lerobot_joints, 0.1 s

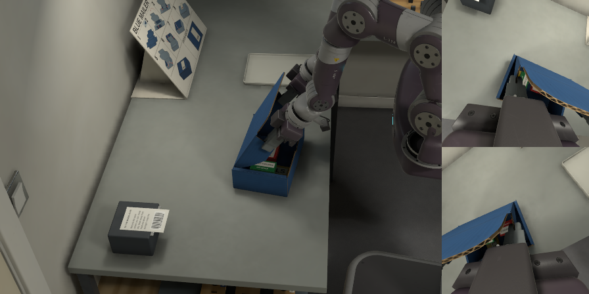R joints -21 13 57 98 37 -24 -4, 454 -98 167, 56 -5 -82, -21 -97 -8, 2. L joints -21 11 60 97 36 -24 -3, 456 95 168, 58 4 -82, 20 -98 9, 2. Torso joints 809. Base. Camera 160 1285 1321, 25 -69 -68, -96 -28 -7
{"right_j1.pos": -21.0, "right_j2.pos": 12.8, "right_j3.pos": 57.1, "right_j4.pos": 98.4, "right_j5.pos": 37.3, "right_j6.pos": -24.5, "right_j7.pos": -4.0, "right_grip.pos": 2, "left_j1.pos": -21.1, "left_j2.pos": 11.1, "left_j3.pos": 59.7, "left_j4.pos": 96.5, "left_j5.pos": 36.0, "left_j6.pos": -24.4, "left_j7.pos": -3.4, "left_grip.pos": 2, "t1.pos": 809.5, "forward.pos": 0.0, "left.pos": 0.0, "turn_left.pos": 0.0}

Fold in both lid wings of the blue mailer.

{"right_j1.pos": -24.4, "right_j2.pos": 12.0, "right_j3.pos": 67.6, "right_j4.pos": 96.4, "right_j5.pos": 30.7, "right_j6.pos": -39.6, "right_j7.pos": 4.9, "right_grip.pos": 0, "left_j1.pos": -24.1, "left_j2.pos": 10.8, "left_j3.pos": 70.5, "left_j4.pos": 94.0, "left_j5.pos": 29.2, "left_j6.pos": -39.5, "left_j7.pos": 5.5, "left_grip.pos": 0, "t1.pos": 809.4, "forward.pos": 0.0, "left.pos": 0.1, "turn_left.pos": 0.0}
